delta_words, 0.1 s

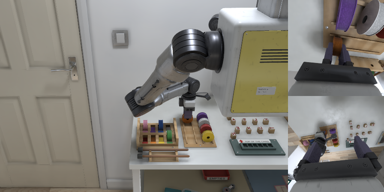R 337 496 1272, 0 100 0, 100 0 -1, 94. L 215 770 1181, 0 100 0, -2 0 -100, 20. Base. Camera 824, -1 49 87, 100 1 0

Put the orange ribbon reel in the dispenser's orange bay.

L up 11 ccw 3 close 8 B500500500
